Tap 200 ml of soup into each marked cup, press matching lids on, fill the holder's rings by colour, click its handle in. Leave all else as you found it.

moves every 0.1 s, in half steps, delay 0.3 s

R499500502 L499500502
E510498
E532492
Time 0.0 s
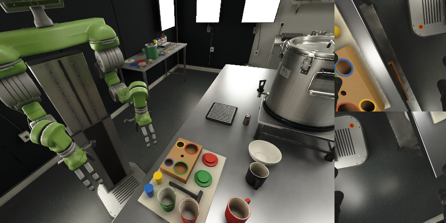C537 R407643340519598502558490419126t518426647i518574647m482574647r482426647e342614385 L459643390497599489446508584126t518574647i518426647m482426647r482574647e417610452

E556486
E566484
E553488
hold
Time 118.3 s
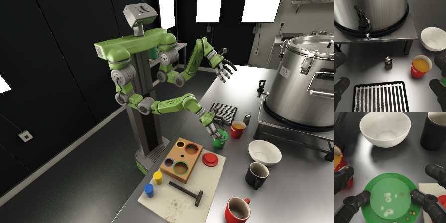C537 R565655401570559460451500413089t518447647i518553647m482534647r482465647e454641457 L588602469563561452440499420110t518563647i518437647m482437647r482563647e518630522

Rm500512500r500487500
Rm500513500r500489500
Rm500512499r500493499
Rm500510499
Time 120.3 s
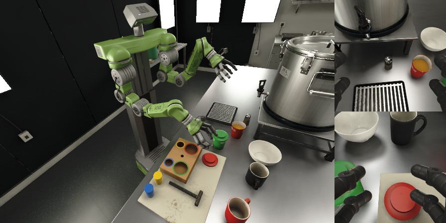C537 R543656381570560462452501413052t518464646i518532646m482533646r482468646e444643453 L588602469563561452440499420110t518563647i518437647m482437647r482563647e518630523

R495510496
hold
hold
R506512498
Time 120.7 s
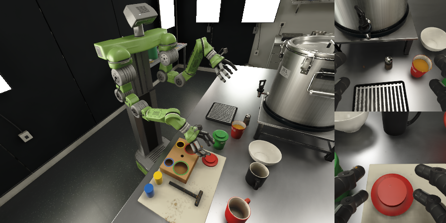C537 R541663378570560461451501413062t518461646i518539647m482539647r482461647e442645454 L588602469563561452440499420110t518563647i518437647m482437647r482563647e518630523

R512526493
R518540491498500501500
R520544490
R516540491
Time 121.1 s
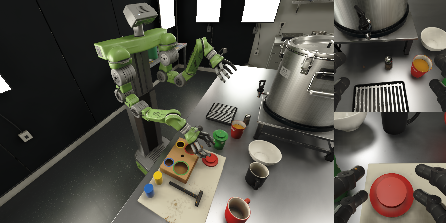C537 R542666378570560461451501413062t518461646i518539647m482539647r482461647e443646453 L588602469563561452440499420110t518563647i518437647m482437647r482563647e518630523

R510526493
R503512498
hold
R498498501
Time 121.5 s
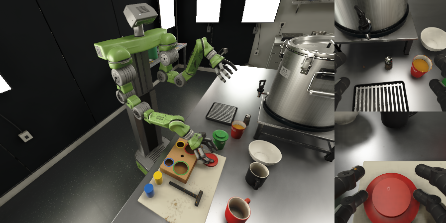C537 R546674375570560461451500413062t518461646i518539647m482539647r482461647e446647451 L588602469563561452440499420110t518563647i518437647m482437647r482563647e518630523

hold
Rt500503500i500497500m500497500r500503500
R498500501t500505500i500495500m500495500r500505500
R498500501
